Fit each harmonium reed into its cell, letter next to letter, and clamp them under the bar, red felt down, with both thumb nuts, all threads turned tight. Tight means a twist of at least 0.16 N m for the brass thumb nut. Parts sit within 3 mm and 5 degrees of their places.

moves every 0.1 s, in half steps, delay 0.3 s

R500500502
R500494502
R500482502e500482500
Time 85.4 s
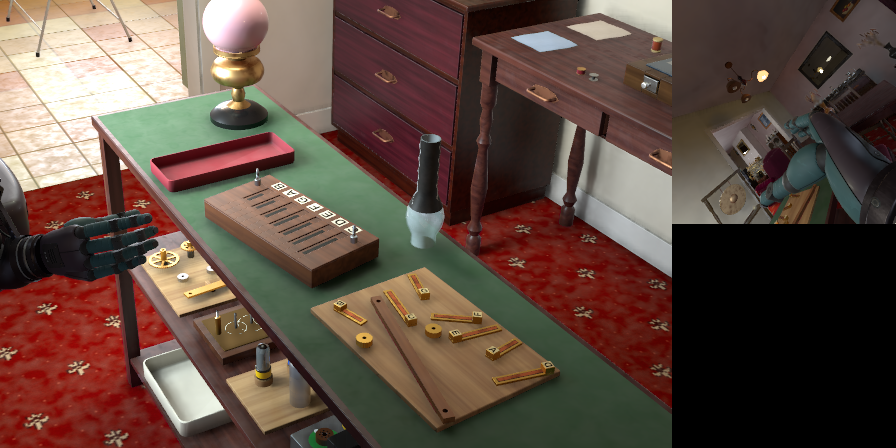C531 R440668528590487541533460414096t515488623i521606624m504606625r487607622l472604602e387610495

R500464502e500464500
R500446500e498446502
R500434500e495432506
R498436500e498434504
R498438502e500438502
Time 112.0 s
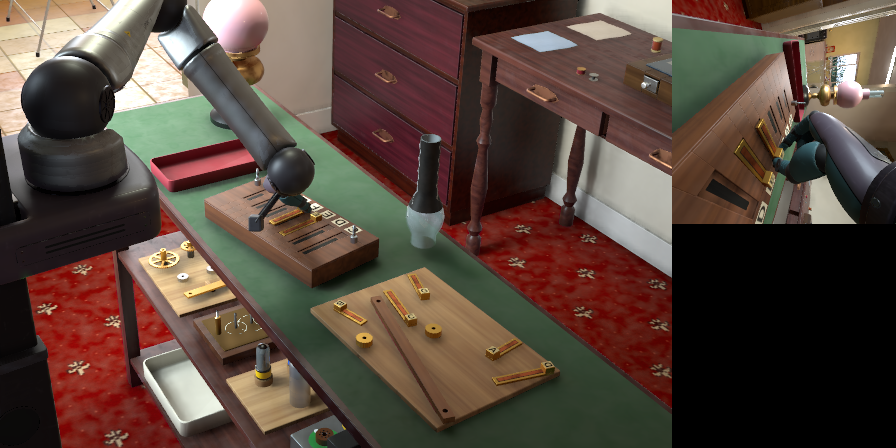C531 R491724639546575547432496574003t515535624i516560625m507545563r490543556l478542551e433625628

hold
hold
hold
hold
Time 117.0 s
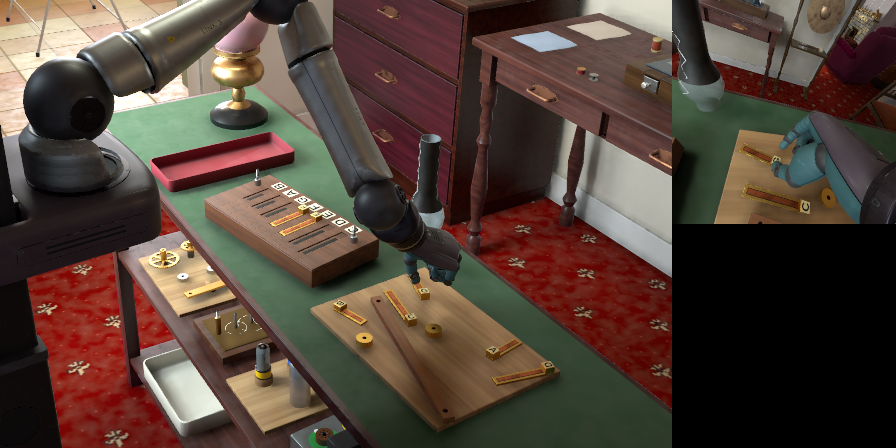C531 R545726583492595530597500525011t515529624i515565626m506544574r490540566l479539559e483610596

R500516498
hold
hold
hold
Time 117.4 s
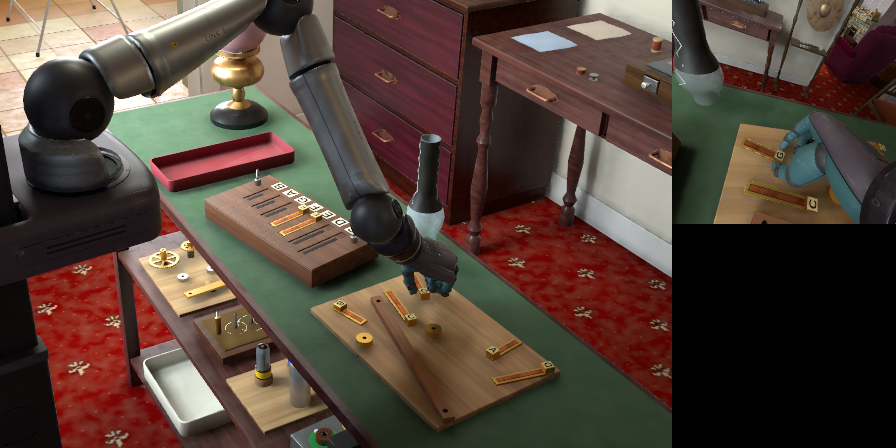C531 R544731583493595531597500524011t515529624i515565626m506544574r490540566l479539559e484614596

hold
R498500500t500504500i500494500
hold
Rt500504500i500494500
R498498498t500504500i501493500
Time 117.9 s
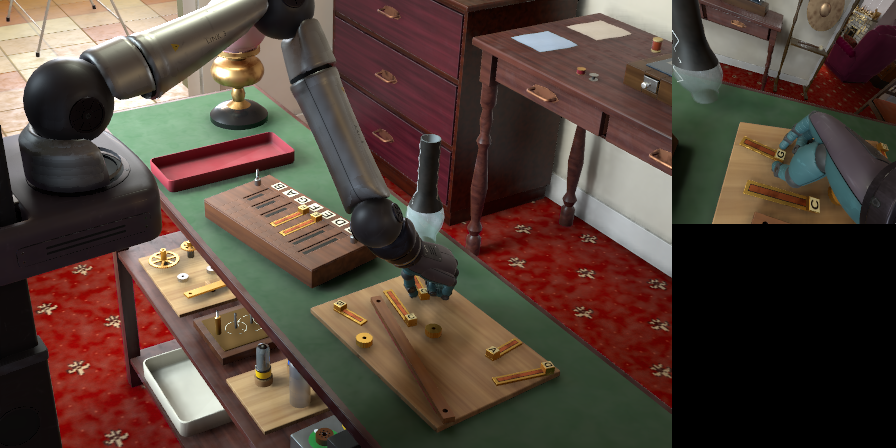C531 R544732583493595531597500524011t515529624i515565626m506544574r490540566l479539559e485615595

Rt501503499i501494498
R498496498t501510497i502489496m500500498r500500498l500501498
R498478498t502517494i503484493m500500497r500500497e491486507
R498454502500498500500t502518494l501500497
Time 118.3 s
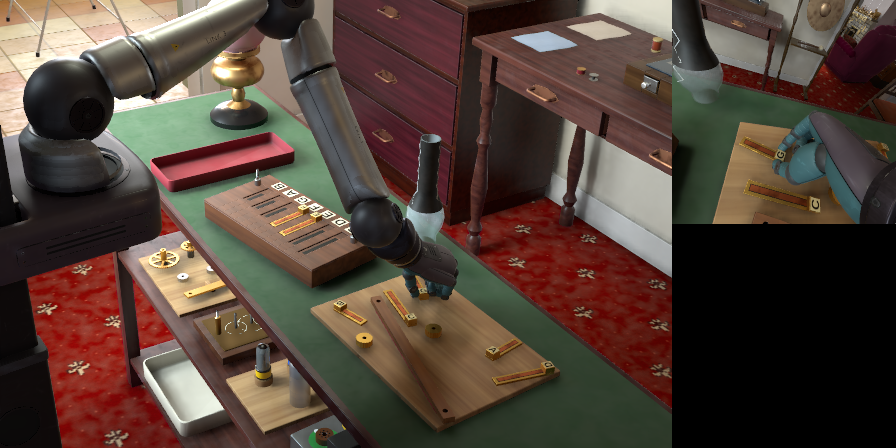C531 R544732583493595531597499524005t515532625i515560627m506544574r490540566l479539559e485615595

R489426513500488500500t502518494i503484494m500500497r500500497l501500497
R475410528502474500500m500500497r500500497
R459414546502458502500m500500497l500500498e467432507
R448426559502444502500m500500497r500500497l500500498
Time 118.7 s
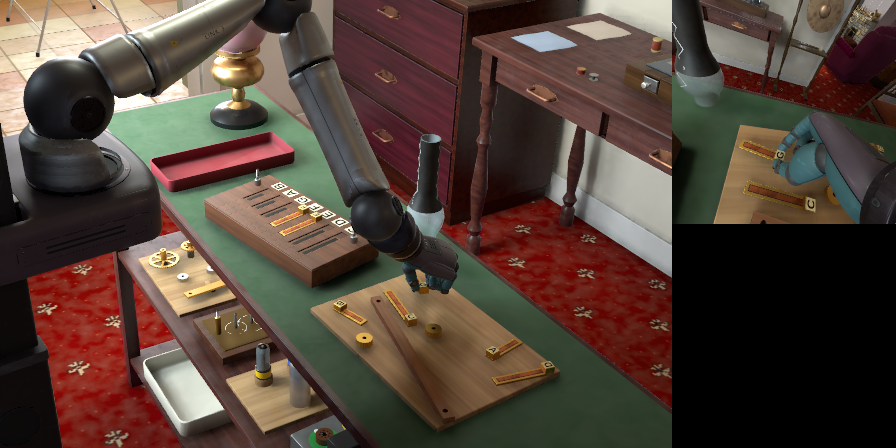C531 R544728583493595530597500525003t515533624i516558625m506544571r490540563l479539557e483613596

R441444566502438502500
R439456570502434502500m500500497r500501497l500501498
R437466570502434502500
R436472572504432502500m500500497r500501498e478492518
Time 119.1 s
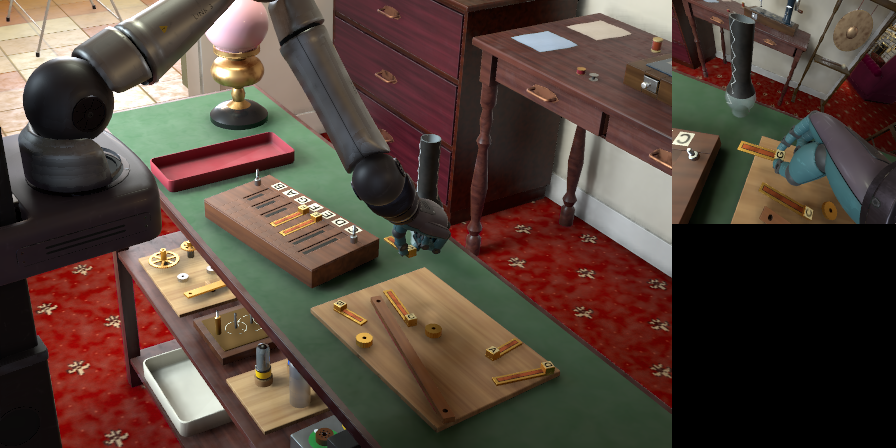C531 R537714591485595528588500548003t515533624i517558626m506544568r490540560l479539554e478602597

R436478572504434504500
R438482572502434504500t503517495m500501498r499501499l500501499
R438486572502434504500
R436488572502434504500
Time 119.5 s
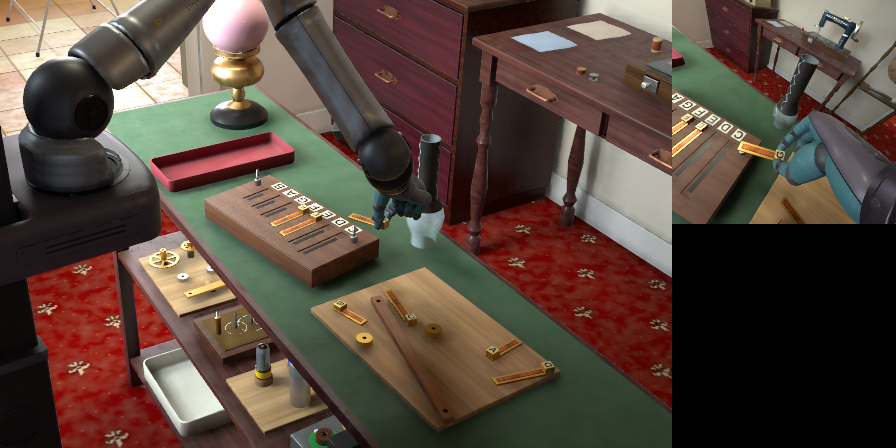C531 R526708603474594521563500578003t515533624i517558626m506544565r490541558l479540552e474597599

R436492572502434504500t503517494m500500499r500501499l500501499
R436496574502434502500
R436500572502434502500
R436502572500434504500
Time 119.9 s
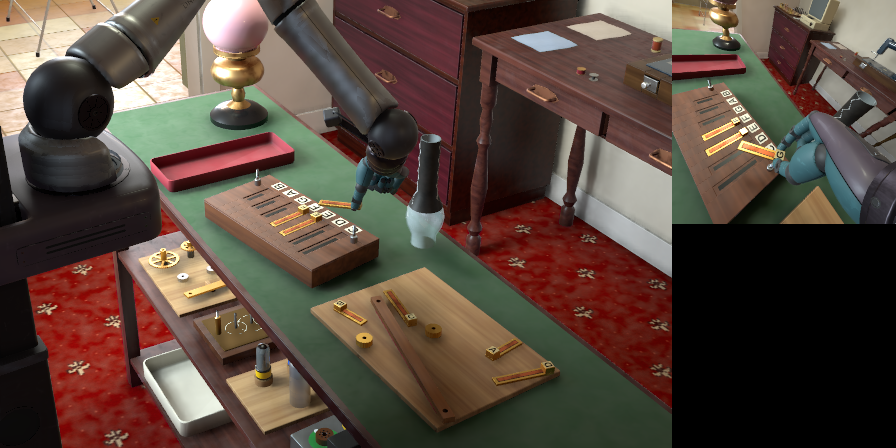C531 R515706615466594510528500596004t515533624i517558626m506545563r490542557l478541551e470597603

R434506572500434504500
R434510574500436504500
R434516574500436502500e468544539
R436520572500436502500
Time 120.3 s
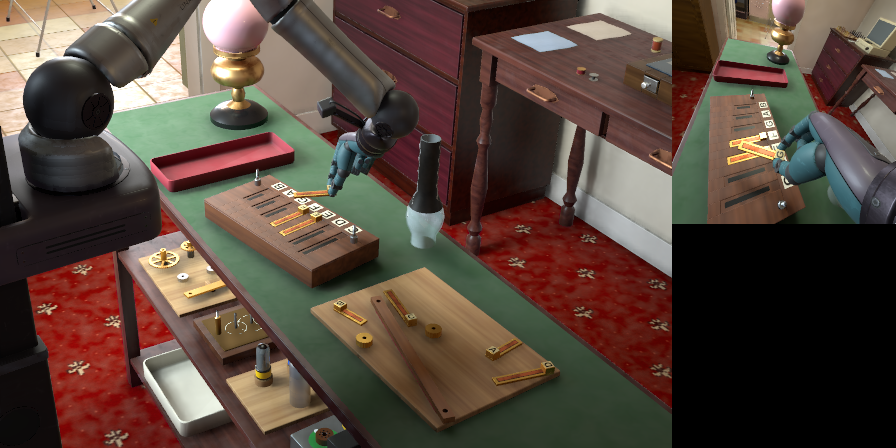C531 R504706627464593496489500599003t515533624i517559626m506545563r490542556l478542551e466600608

R439528566500440502500t504516494r500501500
R446536557500448504500
R460542540500462502500
R473544527500474502500
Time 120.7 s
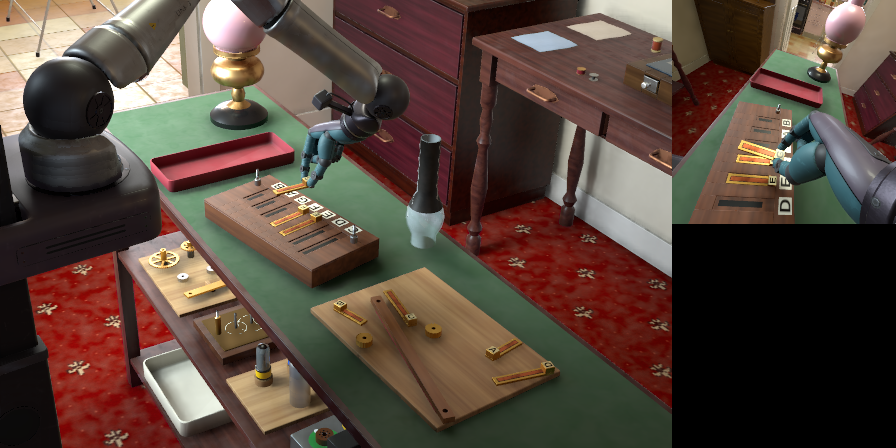C531 R493709639467592482453500588003t515533624i517559626m506545563r490542556l478542551e460606614

R487530513
R494516503
hold
hold
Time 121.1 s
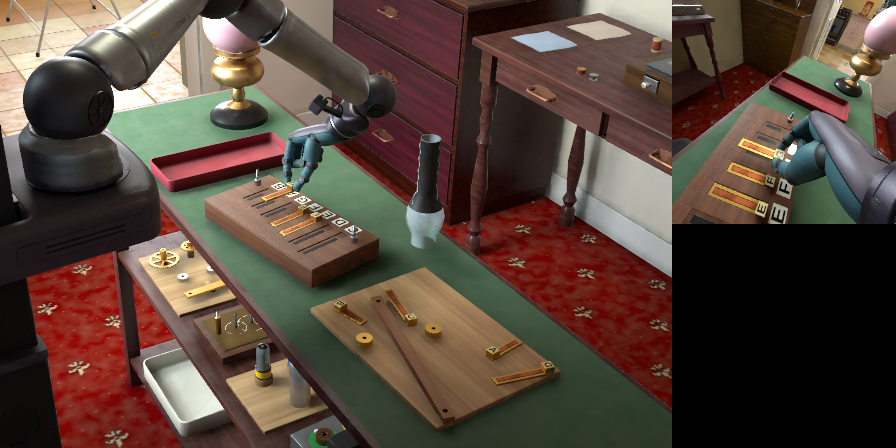C531 R487717646470592474434500575004t517533624i517559626m506545563r490543556l478542551e458615618

hold
R500508500502502496500
R500520500503506494500
R498526500
R498526498
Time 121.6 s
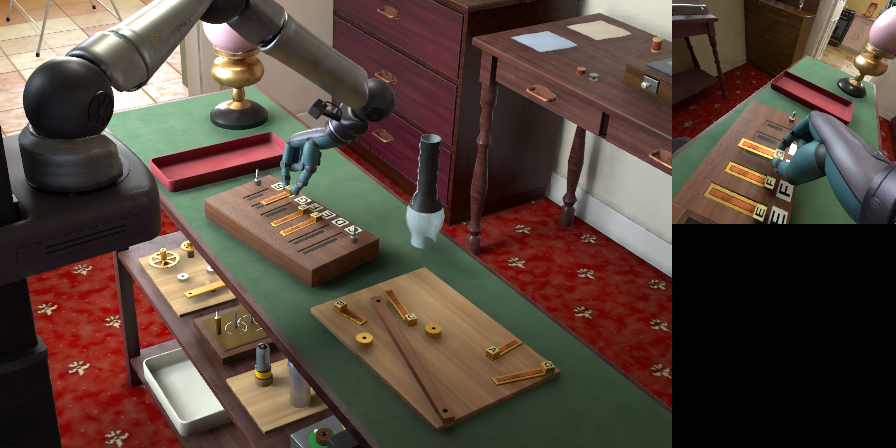C531 R486718647470592474433500575004t517533624i517559626m506545563r490543556l478542551e458617618

R498520498
R500516498
R500512498
R500510496
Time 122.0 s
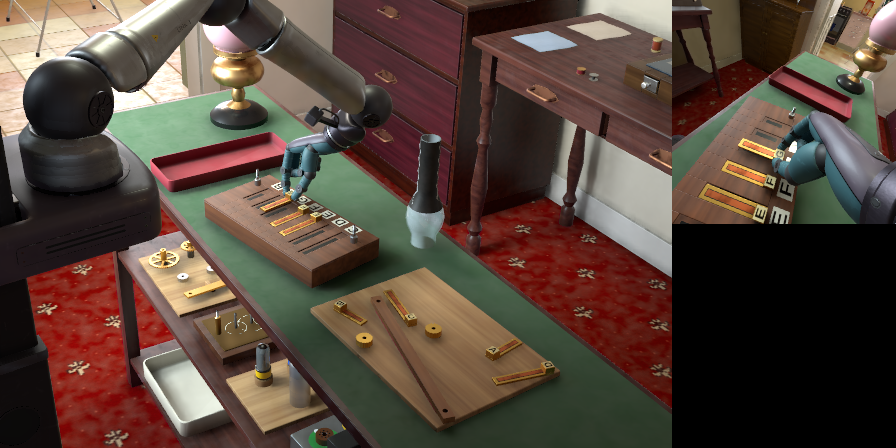C531 R486722647472593475435501576004t517533624i517559626m506545563r490543556l478542551e457619619

hold
hold
R498500498500500498500
hold
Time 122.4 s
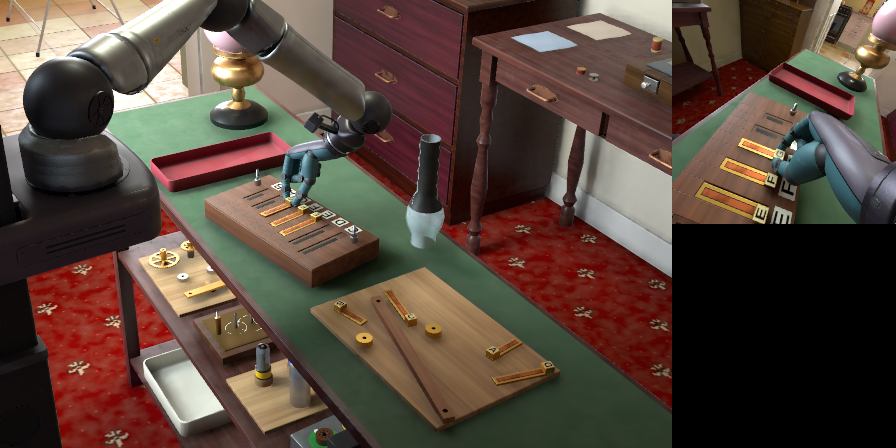C531 R486725647472593475435501576004t517533624i517558626m506545563r490543556l478542551e458621619

R498502498
R500504496500502498500
R500506496
hold
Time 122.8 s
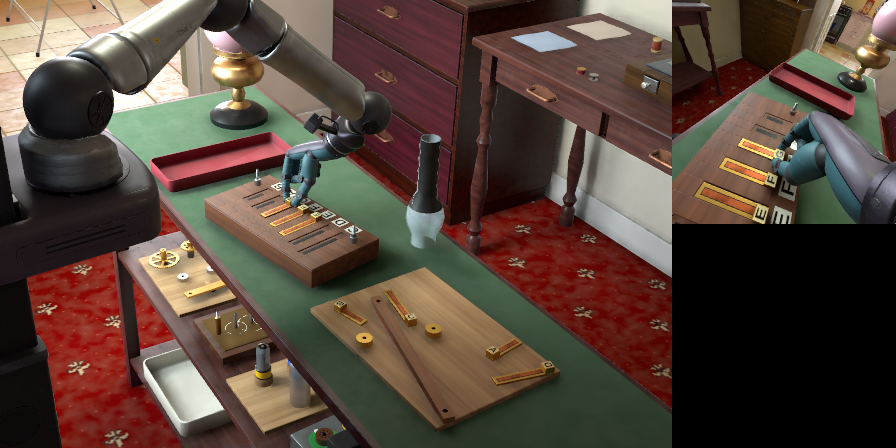C531 R486725647472593476435501576004t517533624i517558626m506545563r490543556l478542551e458621619

hold
Rt502513497i501488496
Rt501504499i500496499
Rt500499500i500501500
